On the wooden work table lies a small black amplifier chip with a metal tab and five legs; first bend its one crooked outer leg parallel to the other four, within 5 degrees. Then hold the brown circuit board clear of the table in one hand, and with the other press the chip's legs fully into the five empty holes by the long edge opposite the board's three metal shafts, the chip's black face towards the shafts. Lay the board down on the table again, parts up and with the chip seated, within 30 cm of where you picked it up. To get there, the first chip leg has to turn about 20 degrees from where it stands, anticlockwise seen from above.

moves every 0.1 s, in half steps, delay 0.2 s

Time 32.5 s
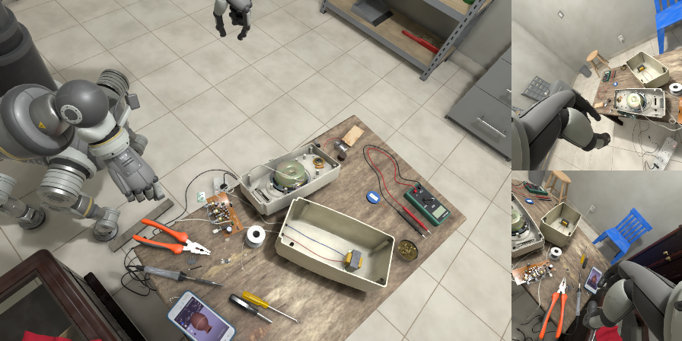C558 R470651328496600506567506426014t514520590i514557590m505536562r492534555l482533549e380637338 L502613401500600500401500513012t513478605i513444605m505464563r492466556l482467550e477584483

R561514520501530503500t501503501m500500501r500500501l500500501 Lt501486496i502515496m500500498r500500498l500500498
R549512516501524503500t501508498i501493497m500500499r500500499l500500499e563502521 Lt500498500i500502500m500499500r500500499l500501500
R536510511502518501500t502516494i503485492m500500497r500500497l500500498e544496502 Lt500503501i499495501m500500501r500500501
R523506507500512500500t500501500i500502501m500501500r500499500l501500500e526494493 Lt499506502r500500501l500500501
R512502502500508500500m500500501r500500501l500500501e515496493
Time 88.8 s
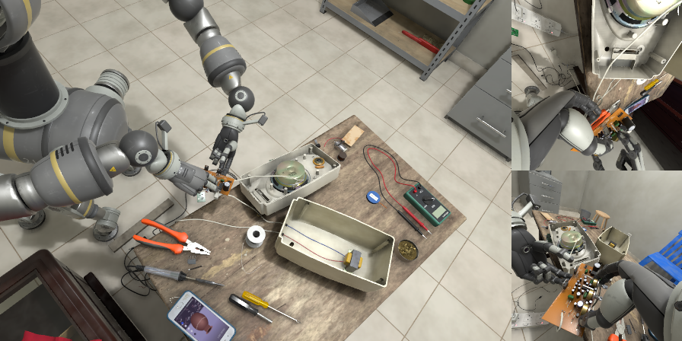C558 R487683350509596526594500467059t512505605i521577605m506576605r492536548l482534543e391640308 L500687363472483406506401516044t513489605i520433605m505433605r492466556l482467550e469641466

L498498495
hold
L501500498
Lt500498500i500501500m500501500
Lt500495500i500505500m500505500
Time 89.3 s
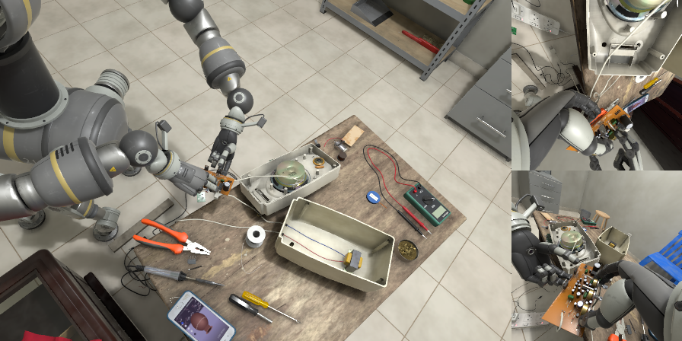C558 R487683350509596526594500467059t512505605i521577605m506576605r492536548l482534543e391640308 L500687361472483406506401516044t513489605i520433605m505433605r492466556l482467550e470641466

hold
Lt500496500i500505500m500505500
Lt500496500i500505500m500505500
Lt500496500i500504500m500505500
Lt500496500i500504500m500505500
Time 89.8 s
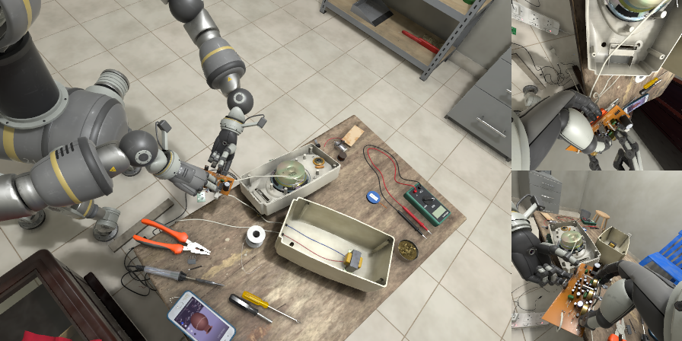C558 R487683350509596526594500467059t512505605i521577605m506576605r492536548l482534543e391640308 L500687361472483406506401516033t513484605i519438605m505438605r492466556l482467550e470641465

Lt500496500i500504500m500505500
Lt500496500i500504500m500505500
Lt499500500i500504500m501500500
Lm500499500
Lt500494499i500501500m500503499r500500499l501500499
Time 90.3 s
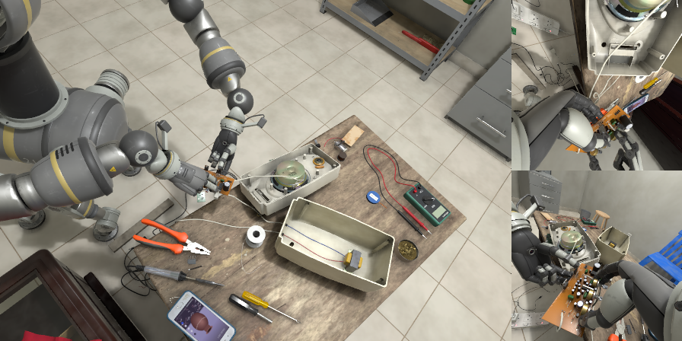C558 R487683350509596526594500467059t512505605i521577605m506576605r492536548l482534543e391640308 L500687361472483406506401516023t513480605i520444605m505445606r492466556l482467550e470641465

Lt501488497i500503499m500505498r500500498l501500498
Lt502484496i499505498m500507498r500500497
Li499506498l501500498
Li499507498m499507498r500500498l500500498
Lr500500498l500500498
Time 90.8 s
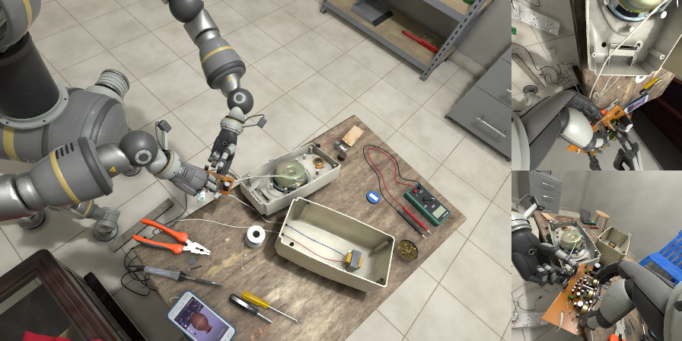C558 R487683350509596526594500467059t512505605i521577605m506576605r492536548l482534543e391640308 L500687361472483406506401516020t513478604i519445605m506445605r492467553l483467548e470641465

Lr500500498l500500498
Lr500500498
Lr500500498l500499498
hold
Lt502483495i499508498m500509497r500499498l500499498
Lt503472489i498514495m500514494
Lt504465483i498518493m499518491l500499499
Lt505465483r500499499
Lt505465483i498519493m499519491
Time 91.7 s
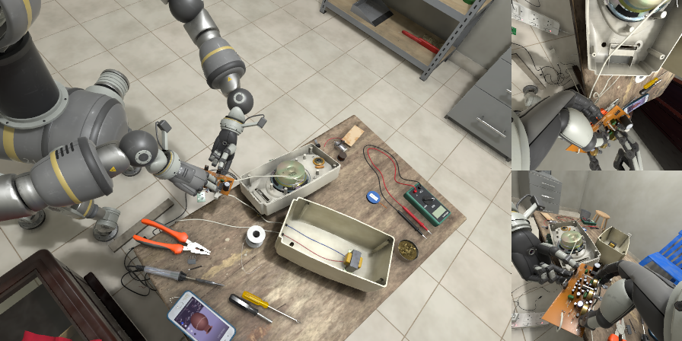C558 R487683350509596526594500467059t512505605i521577605m506576605r492536548l482534543e391640308 L500687361472483406506401516019t513477604i519446605m506446605r492466548l482466544e470641465

hold
Lr499499499
Lt505463482
L498500499500500500500t504466482r500499499
Lt504466482
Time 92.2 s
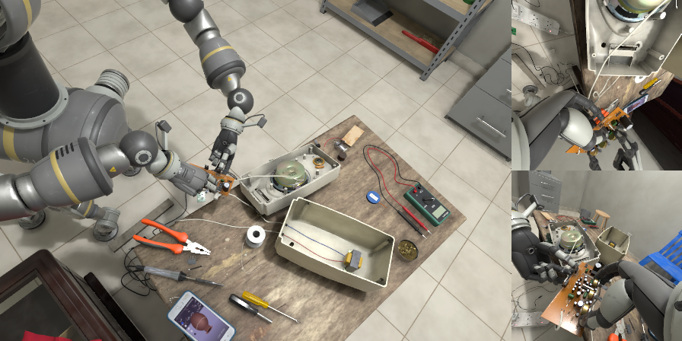C558 R487683350509596526594500467059t512505605i521577605m505575606r492536548l482534543e391640308 L500687361472483406506401516011t513474604i520450604m500450604r491465547l482465543e469641466

hold
Lt504468483i497515494m504515493
L500500500500500500500
Lm503515492
Lt503468482m502515492
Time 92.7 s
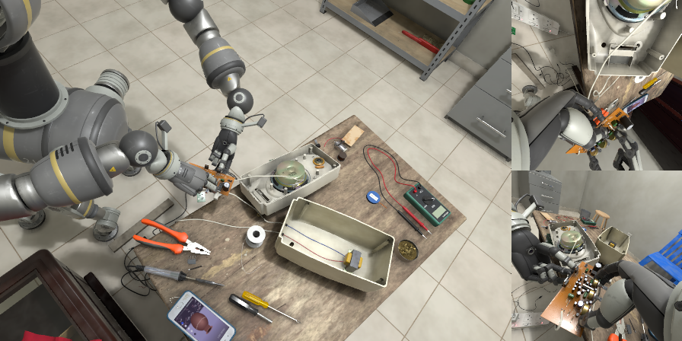C558 R487683350509596526594500467059t512505605i521577605m505575606r492536548l482534543e391640308 L500687361472483406506401516007t514471603i521451604m502451604r492464547l482465543e469641466

Li495515493
hold
Lt503468483
L501500503t502475489i499510496m498511495r500501501l500500501
L502500505t499490497i501502499m499503499r500502505l501502504
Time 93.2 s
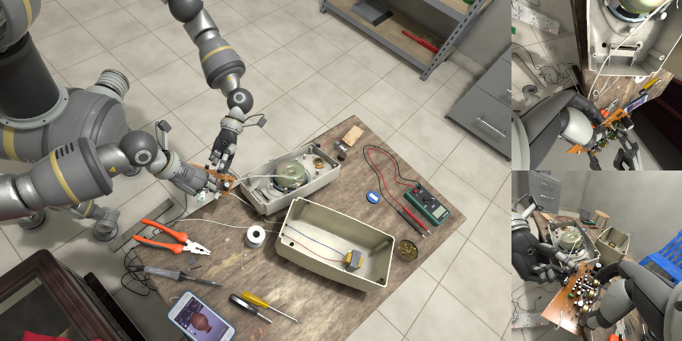C558 R487683350509596526594500467059t512505605i521577605m505575606r492536548l482534543e391640308 L500687361472483405506402516007t514471604i518452604m507452604r492464547l482465543e469641466

L503502510t498501500i501496501m499496501l501502505
L504502512t498502501i501497501l500501503
L504502517t498506501i501495501m499494501r500500502
L504504517t500503500i501498500m499497500r500500502l500500501
L505504515t500505500i501495500m500496500
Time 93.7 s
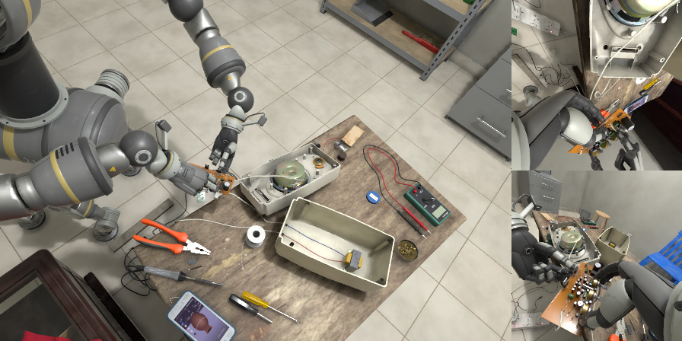C558 R487683350509596526594500467059t512505605i521577605m506575606r492536548l482534543e391640308 L501687363472483405506401516011t513472604i519449605m506448605r492466552l482467548e469641468

L505502510t500501500i500499500m500499500r500500502l500500501
L502500507t500504500i500496500m500497500l500500501
Lt500506500i500494500m500494500r500500502l500500501
Lt500509500i500491500m500491500
Lt500508500i500492500m500492500
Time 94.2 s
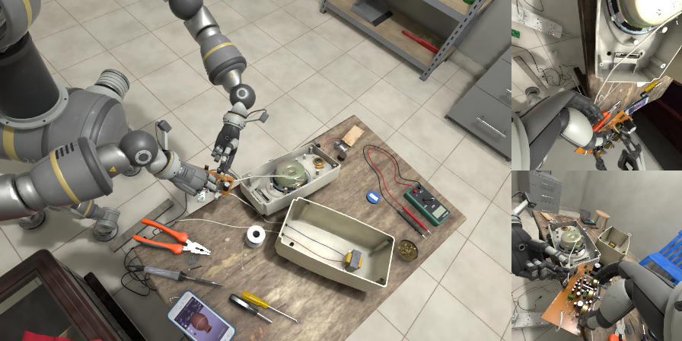C558 R487683350509596526594500467059t512505605i521577605m506575606r492536548l482534543e391640308 L502688366472483405506401516022t512478604i520443605m505443605r492466555l482467549e469641469

hold
hold
hold
hold
hold
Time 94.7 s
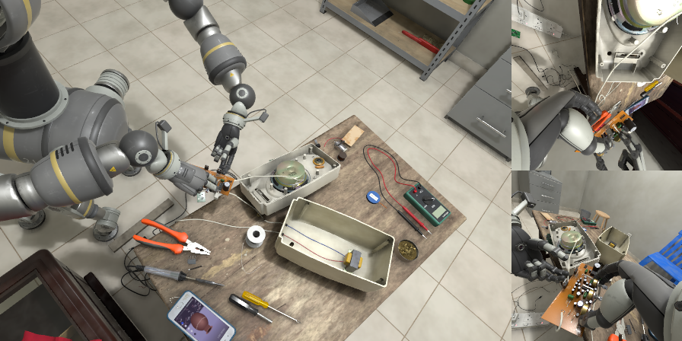C558 R487683350509596526594500467059t512505605i521577605m506575606r492536548l482534543e391640308 L502688366472483405506401516040t512487604i520434605m505434605r492466556l482467550e469641469

L498500495
L496498488502500501500
L496498483503500499500
L495496479503500499500
L494496481503500499500
L495496485503500499500
L495498490
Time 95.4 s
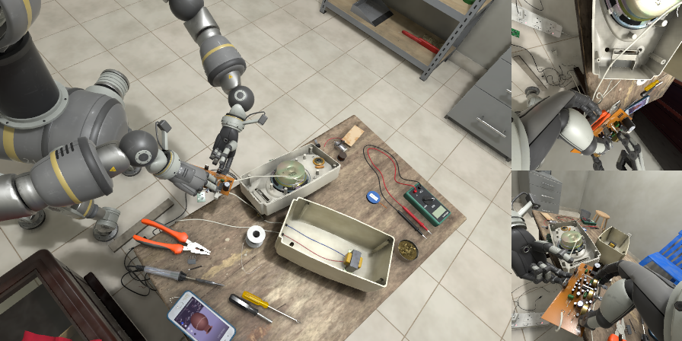C558 R487683350509596526594500467059t512505605i521577605m506575606r492536548l482534543e391640308 L500687362472485405506401514040t512487604i520434605m505434605r492466556l482467550e470641467

L498498493502500501500
L500500496
hold
hold
Lt500498500i500502500m500502500
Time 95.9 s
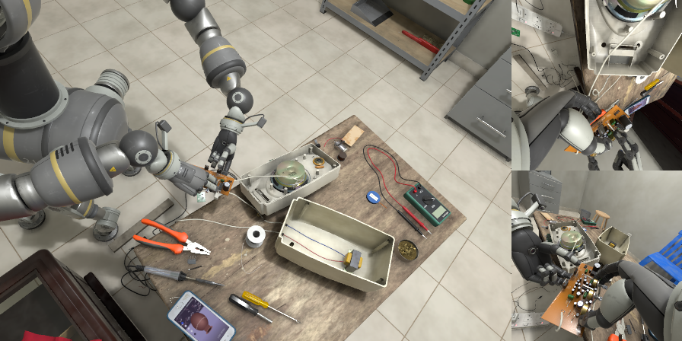C558 R487683350509596526594500467059t512505605i521577605m506575606r492536548l482534543e391640308 L500687360472486405506401513040t512487604i520434605m505434605r492466556l482467550e470640466

Lt500495500i500505500m500505500
Lt500495500m500505500
Lt500495500i500505500m500505500
Lt500496500i500505500m500505500
Lt500496500i500505500m500505500
Lt500496500i500505500m500505500
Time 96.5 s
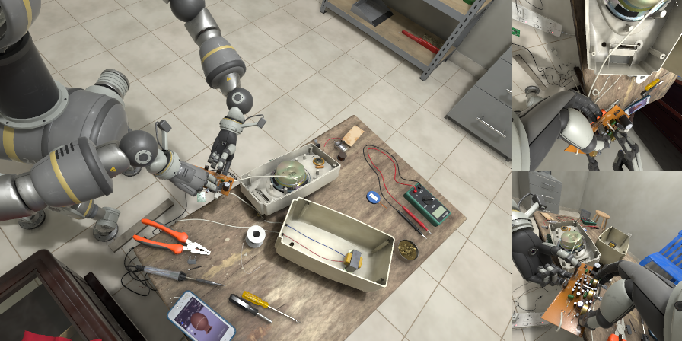C558 R487683350509596526594500467059t512505605i521577605m506575606r492536548l482534543e391640308 L500687360472486405506401513028t512481604i520440605m505440605r492466556l482467550e470640466

Lt500496500i500505500m500505500
Lt500501500i500505500m501500500
Lt501492498i499503499m500503499r500500499
Lt502482495i499506498m500507497r500500497l501500498
Lt502475492i498509497m499510496
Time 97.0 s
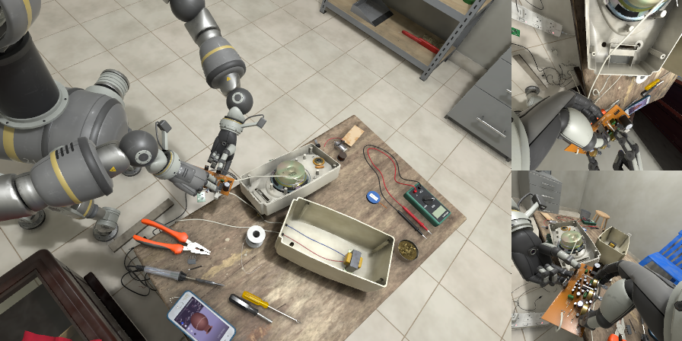C558 R487683350509596526594500467059t512505605i521577605m506575606r492536548l482534543e391640308 L500687360472486405506401513022t512480605i520446606m506445605r492466556l482467550e470640466

Lt502478492i499510496
Li498512496m499512495r500500498l500500498
Lt501480493r500500498
Lr500500498l500500498
hold
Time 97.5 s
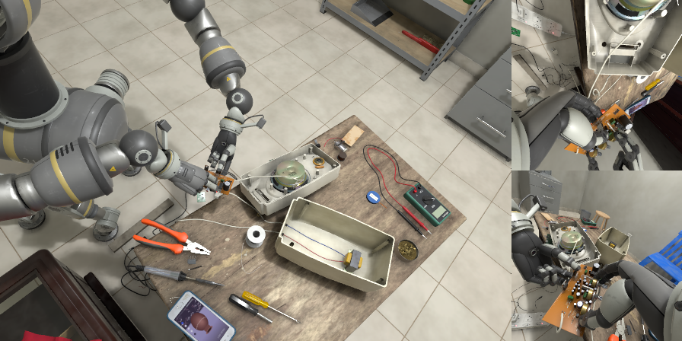C558 R487683350509596526594500467059t512505605i521577605m506576606r492536548l482534543e391640308 L500687360472486405506401512017t513475604i520445605m505446605r492466552l482467547e471640465

Lt501485495i499509497m500509497r500500498
Lt500495499i500503499m500503499r499500500
Lt500501500i500499500m500499500r500500501l500500501
hold
Li500499500m500499500
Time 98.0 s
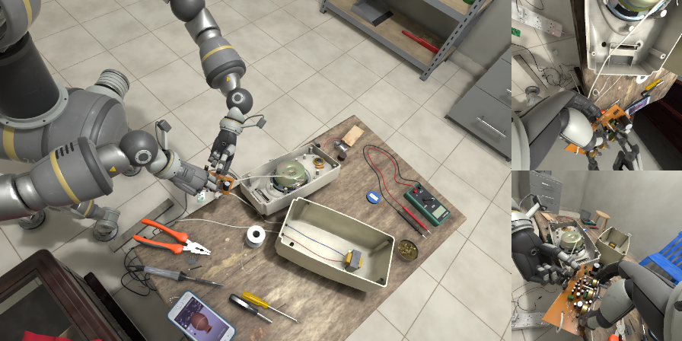C558 R487683350509596526594500467059t512505605i521577605m506576606r492536548l482534543e391640308 L500687360472486405506401512020t512477604i519445605m505445605r492466550l482467545e471640465

Lt500500499
Lt500502500i500497500m500497500
Lt500506500i500494500m500494500r500500501l500500501
Lt500507500i500493500m500493500r500500502
Lt500505500l501501502
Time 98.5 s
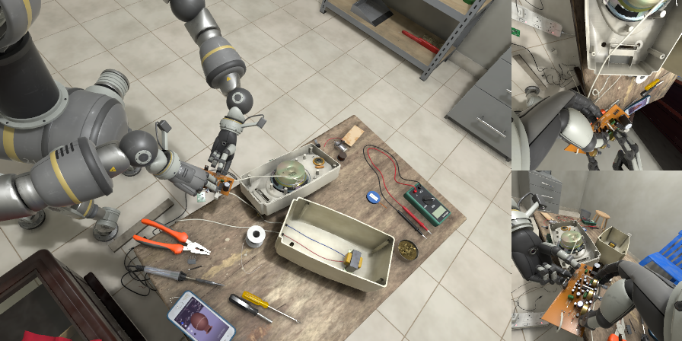C558 R487683350509596526594500467059t512505605i521577605m506575606r492536548l482534543e391640308 L500687360472486405506401513025t512479604i519442605m505442605r492466551l482467546e470640466

Lr500500502
Ll500500501
L499500502r500500502l500500501
L503500510l500500501
L507502522l500500501
L507498539
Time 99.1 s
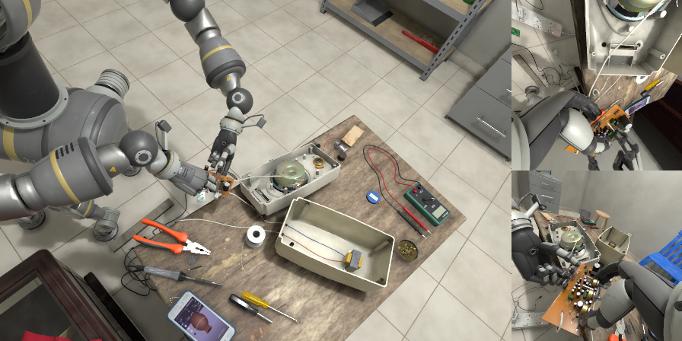C558 R487683350509596526594500467059t512505605i521577605m506575606r492536548l482534543e391640308 L500687361472486405506401513037t512485604i519436605m505436605r492466555l482468549e470640466

L506490553
L500474562
L495462566
L491452571
L489448570
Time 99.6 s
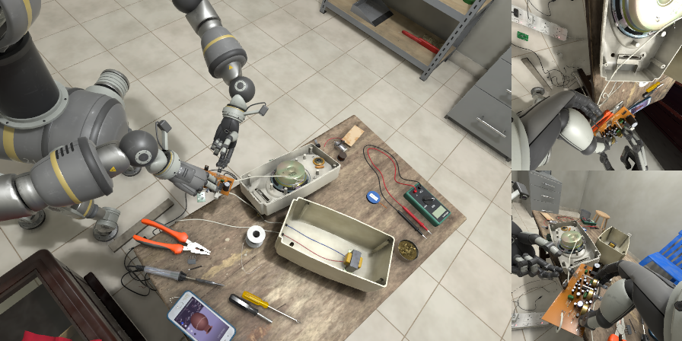C558 R487683350509596526594500467059t512505605i521577605m506575606r492536548l482534543e391640308 L501683373472486405506401513037t512485604i519436605m505436605r492466555l482468550e469638481

L488452562
L490462550
L493474536
L496482522
L498492510
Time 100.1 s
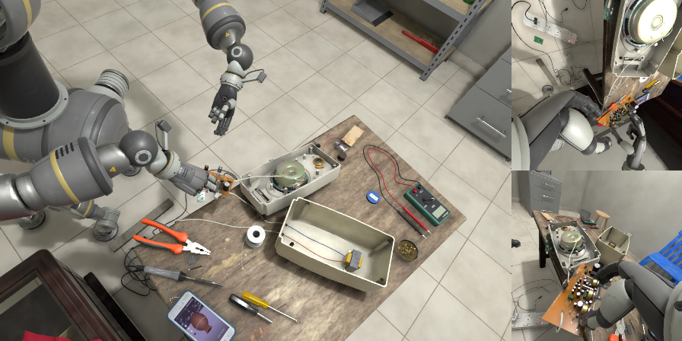C558 R487683350509596526594500467059t512505605i521577605m506575606r492536548l482534543e391640308 L498671390472486405506401513037t512485604i519436605m505436605r492466555l482468550e467631497

hold
hold
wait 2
Lt500503501i500496501m500504498
Lt500510501i498488501m499517489
Lt500519501i495481500m500523476
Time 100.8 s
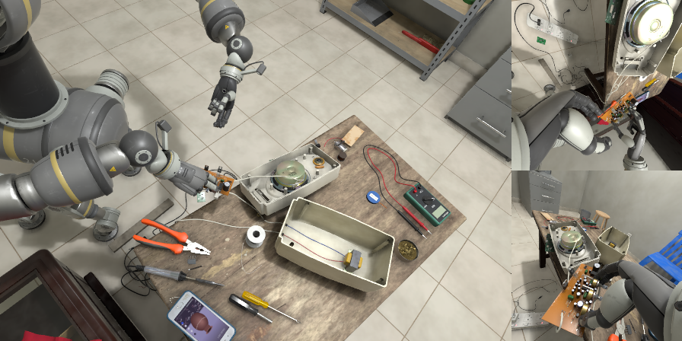C558 R487683350509596526594500467059t512505605i521577605m506575606r492536548l482534543e391640308 L498670392472486405506401513038t512486604i519435606m505437605r492466555l482468550e466631499

Lt500521499i495481498m501521465
Lt500515497i495488497m502510471
Lm500504486
Lm500501495
Lm500500497
